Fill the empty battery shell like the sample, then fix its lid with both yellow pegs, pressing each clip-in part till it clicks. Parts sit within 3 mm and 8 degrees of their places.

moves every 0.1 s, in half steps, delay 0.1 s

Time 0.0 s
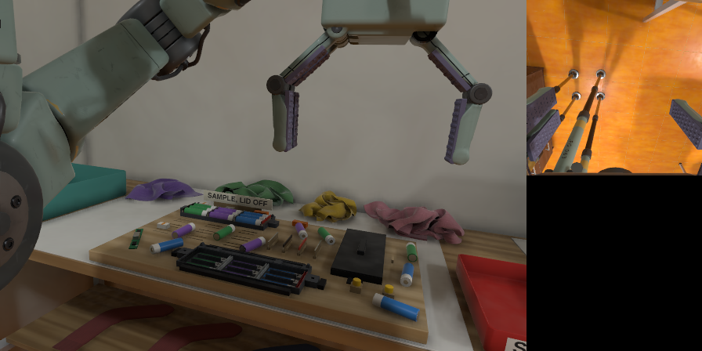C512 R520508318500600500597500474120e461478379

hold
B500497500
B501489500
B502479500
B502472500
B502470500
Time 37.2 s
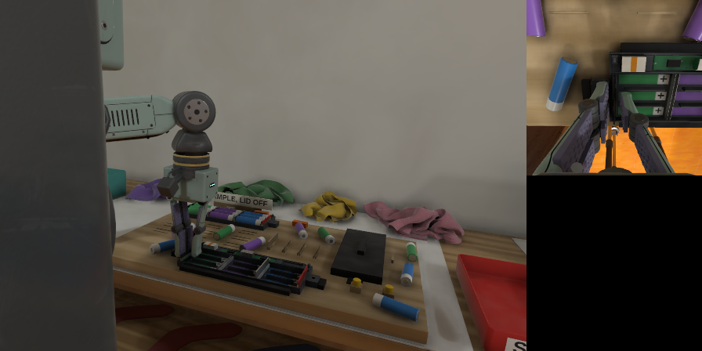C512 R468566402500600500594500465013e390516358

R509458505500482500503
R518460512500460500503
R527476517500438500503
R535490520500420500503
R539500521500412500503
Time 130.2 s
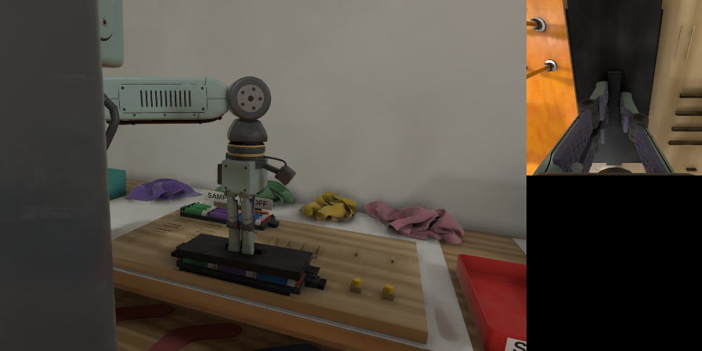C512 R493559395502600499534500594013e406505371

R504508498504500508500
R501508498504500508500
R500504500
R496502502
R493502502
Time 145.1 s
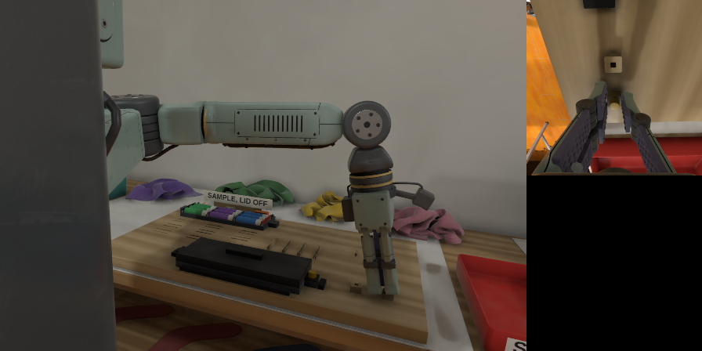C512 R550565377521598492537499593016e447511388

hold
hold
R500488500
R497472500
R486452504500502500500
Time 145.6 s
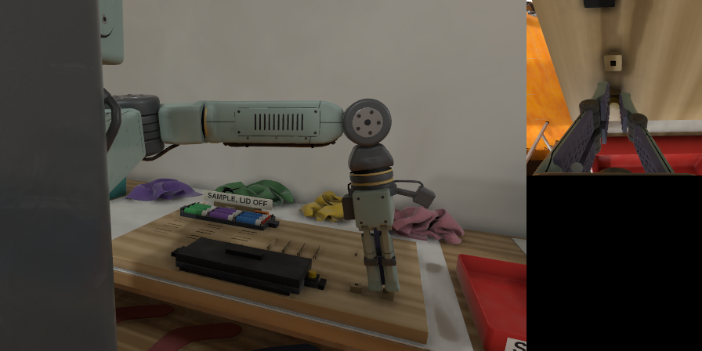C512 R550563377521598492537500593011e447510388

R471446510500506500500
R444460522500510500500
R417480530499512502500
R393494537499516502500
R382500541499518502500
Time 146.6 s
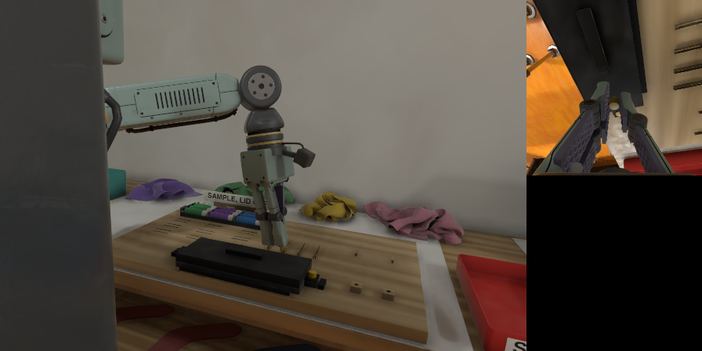C512 R504554393518598488558499581011e411512375

R378500543499520502500
R381500543499518502500
R388502541499516502500e449486451
R400508538502514501500e458480456
R419514530502512501500e469494468
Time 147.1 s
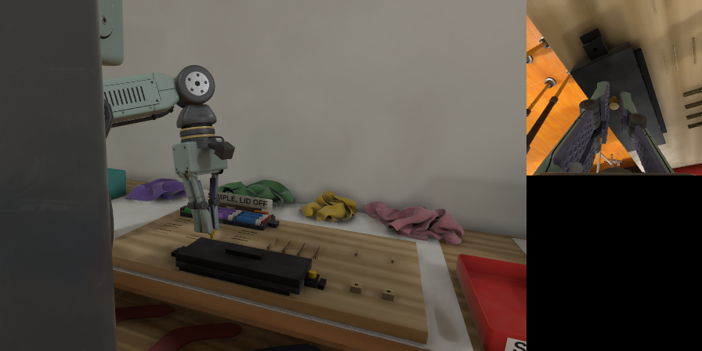C512 R476554403516597484570500572011e394515362

R445518520502510501500
R464518512
R485514506
R496506502499500502500
hold
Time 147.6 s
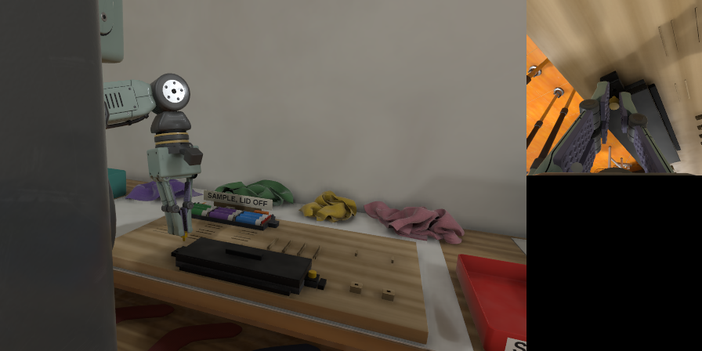C512 R463558407515598484574499567011e389516357

R500500500500500500500
hold
hold
hold
R500504500
R500508500
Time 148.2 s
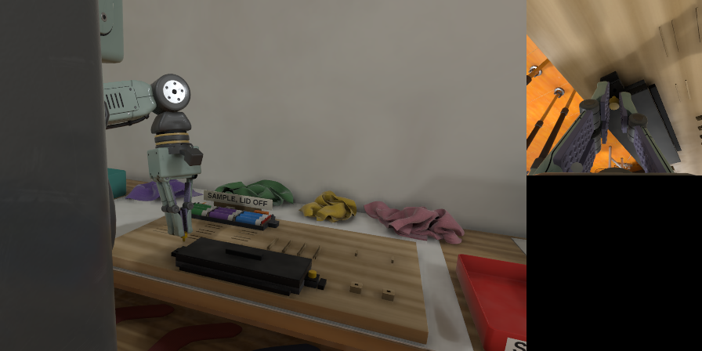C512 R463558407515598484575500567011e389516357

R500514500
R500516500
R500514500
R500510500
R500510500
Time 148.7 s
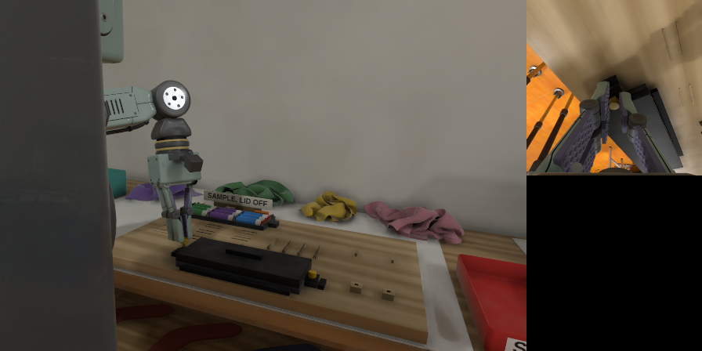C512 R463561407515598484575500567011e389517357

R500512500
R500512500
R500514500
R500514500
hold
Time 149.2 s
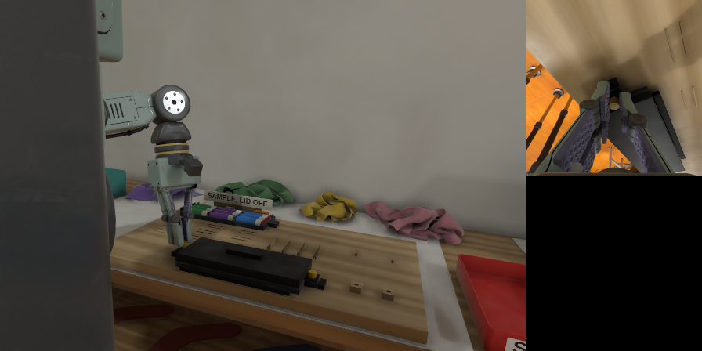C512 R463563407515597484575500567011e389518356

hold
R500516500
R500522500
R500524500
R500522500
R500520500
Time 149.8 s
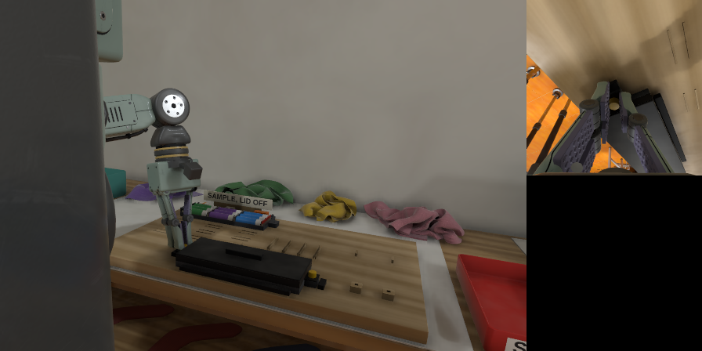C512 R463564407515597484574499567011e388519356

hold
hold
R500512500
R500504500
R500502500
R500500500500500503510
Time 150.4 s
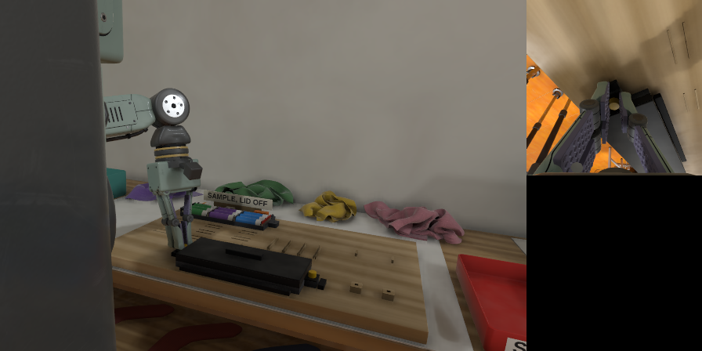C512 R463564407515597484574499567011e388519356

R500500500499500502506
R500498500500500500500
hold
hold
R502498501
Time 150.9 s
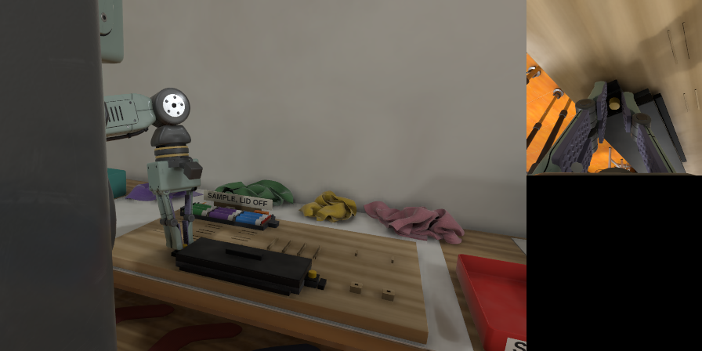C512 R463564407515598484574500567017e388519356

R502494501
R499490502
R497488503
R499492502
hold
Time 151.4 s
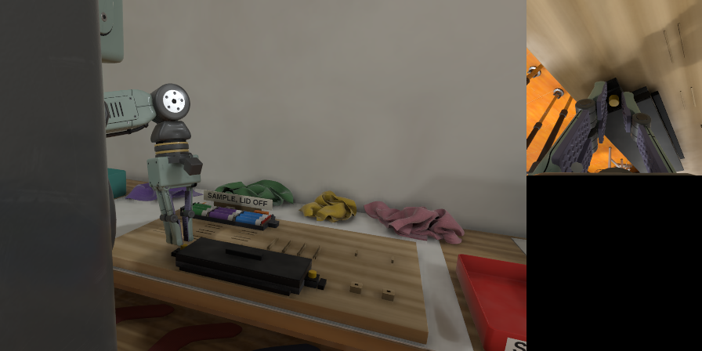C512 R463562408515598484574500567017e389518356

hold
hold
R497482500
R499460494502500501540
R499428463509500508540e488416473
R499406428517500517540
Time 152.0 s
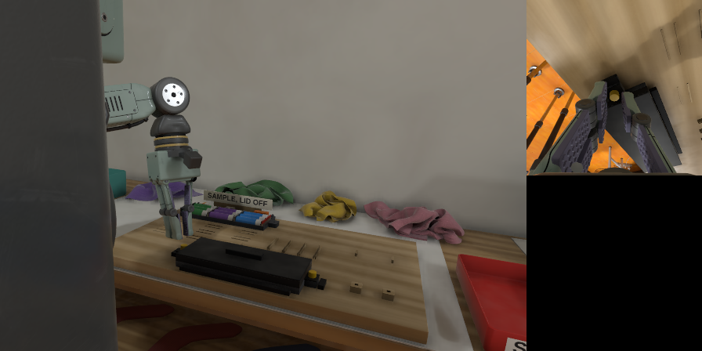C512 R462560408515598484574500567017e389515356

R497396411521500519540
R497400418517500517540
R498424445511500512540
R498450470505500507540
R500476490500500503534
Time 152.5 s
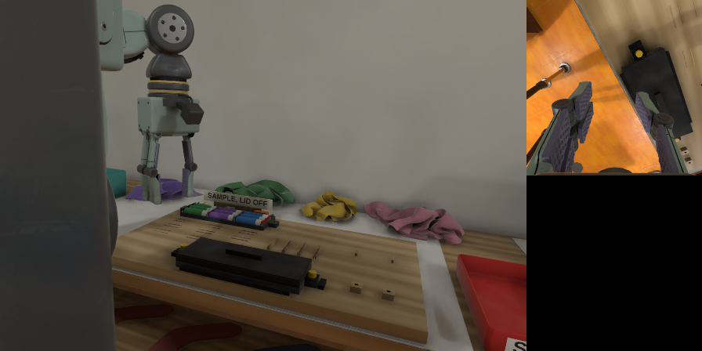C512 R462535389501600500574499567056e385493345

R500494497
hold
R500500500
hold
hold
